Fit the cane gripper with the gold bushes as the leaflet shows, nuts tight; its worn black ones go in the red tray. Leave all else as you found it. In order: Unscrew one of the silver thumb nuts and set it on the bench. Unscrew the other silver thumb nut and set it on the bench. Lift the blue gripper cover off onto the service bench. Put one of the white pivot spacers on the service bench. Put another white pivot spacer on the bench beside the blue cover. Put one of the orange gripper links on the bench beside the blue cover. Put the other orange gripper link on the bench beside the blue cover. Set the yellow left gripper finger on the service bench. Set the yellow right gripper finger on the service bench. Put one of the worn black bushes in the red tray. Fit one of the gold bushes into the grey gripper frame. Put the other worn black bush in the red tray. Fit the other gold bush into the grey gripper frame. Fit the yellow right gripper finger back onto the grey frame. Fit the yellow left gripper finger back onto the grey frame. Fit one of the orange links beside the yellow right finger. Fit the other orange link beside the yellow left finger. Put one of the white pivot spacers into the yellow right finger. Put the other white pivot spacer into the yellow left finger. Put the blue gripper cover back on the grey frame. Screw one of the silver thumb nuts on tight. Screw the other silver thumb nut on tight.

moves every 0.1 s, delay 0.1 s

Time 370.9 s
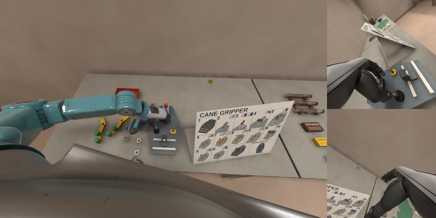C557 R612538301500600500526500597096t515488623i521606624m504606625e632537229 L493638313501600500405501470044t515483624i524424625m507423626e400585294 E515557

L492504501
L496503500
hold
L500500500
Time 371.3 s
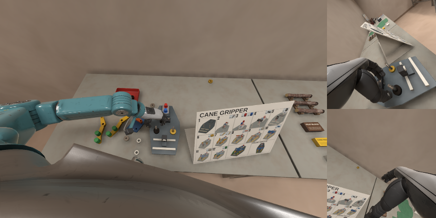C557 R612538301500600500526500597096t515488623i521606624m504606625e632537229 L490639314500600500404500470044t515483624i524424625m507423626e396583293 E515557

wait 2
L500509500
L500520500
L500530500
L500534500
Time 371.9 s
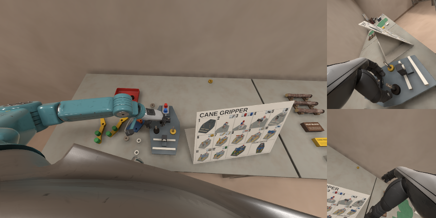C557 R612538301500600500526500597096t515488623i521606624m504606625e632537229 L490643313500600500404500470044t515483624i524424625m507423626e397584292 E515557

L500531500
L500524500
L500516500
L500510500
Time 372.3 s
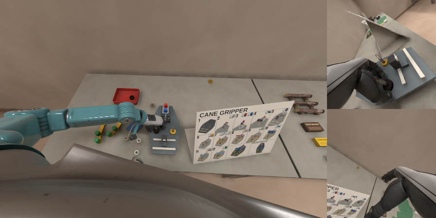C557 R612538301500600500526500597096t515488623i521606624m504606625e632537229 L490656314500600500404500470044t515483624i524424625m507423626e399589290 E515557

L500504500
hold
Lm499501499
hold
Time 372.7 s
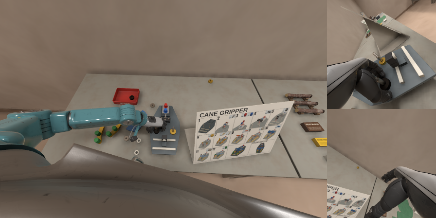C557 R612538301500600500526500597096t515488623i521606624m504606625e632537229 L490658314500600500404500470044t515483624i524424625m507423626e400590289 E515557

hold
Lt500494500i500504500m500505500
hold
Li500504500
Lt500496500i500504500m500505500
Lt500496500i500504500
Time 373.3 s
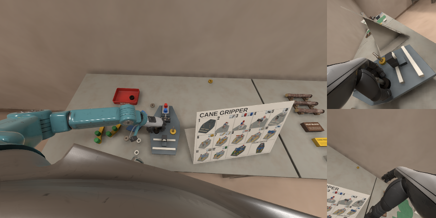C557 R612538301500600500526500597096t515488623i521606624m504606625e632537229 L490658314500600500404500470034t515478624i524428625m506429625e400590289 E515557

Lt500496500i500504500m500505500
Lt500501500i500504500m500502500
Lt500501500i500502500m500499500
Lt500493499i499501500m500502499
Lt501487497i499504499m500505498
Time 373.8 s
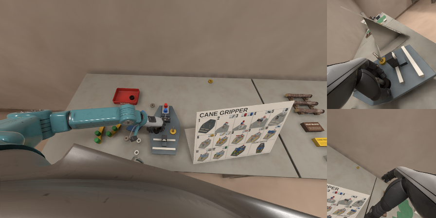C557 R612538301500600500526500597096t515488623i521606624m504606625e632537229 L490658314500600500404500470030t515477625i524433625m506432625e400590289 E515557

Lt501490498i499503499
Lt501490498i499505499
L500495500m500506499
L500486500t500490498
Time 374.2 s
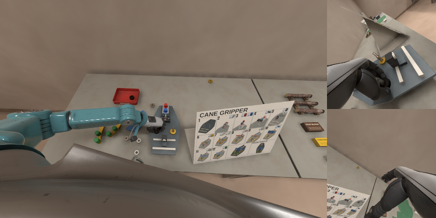C557 R612538301500600500526500597096t515488623i521606624m504606625e632537229 L490658313500600500404500470027t516474624i524432625m506432625e400590289 E515557

L500476500m500505498
L500470500t500489497
L500467500t500487497i499506498m500506498
L500466501t500486496i499507498m500507498
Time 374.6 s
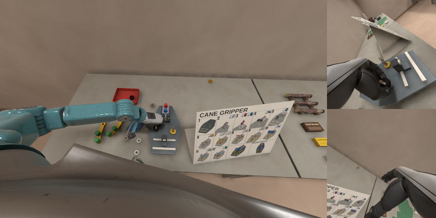C557 R612538301500600500526500597096t515488623i521606624m504606625e632537229 L490648313500600500405500470026t515474624i524433625m506433625e398587290 E515557

L496469506500499500500t501485496
L488476514500497501500i499507498
L478488524499494500500m500508497e486480503
L468500535499492500500
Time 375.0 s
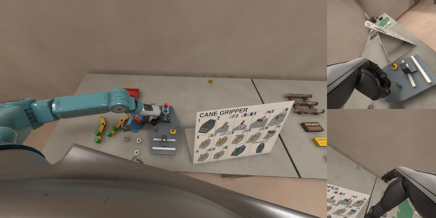C557 R612538301500600500526500597096t515488623i521606624m504606625e632537229 L486636318500600500405500467026t515474624i524433625m506433625e395581293 E515557

L462509542500490500500
L459513545500490500500
L459515545500490500500
L459515546501489500500
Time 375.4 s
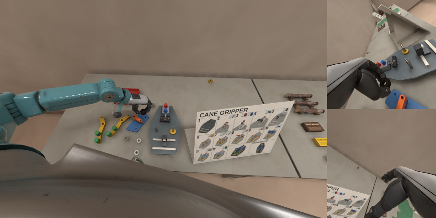C557 R612538301500600500526500597096t515488623i521606624m504606625e632537229 L470640335500600499411500455026t515474624i524433625m506433625e388574292 E515557

L459515546501489500500
L458514546500489501500
L459514546500490501500
L460515545501490500500
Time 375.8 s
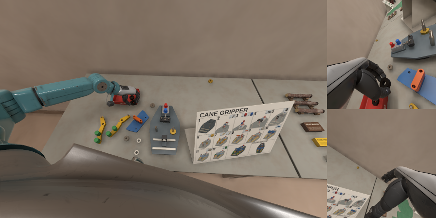C557 R612538301500600500526500597096t515488623i521606624m504606625e632537229 L453646355500600499419499441026t515474624i524433625m506433625e388572292 E515557

L461515543501490500500
L462514541501490500500
L469512534500492501500
L478511525500494501500
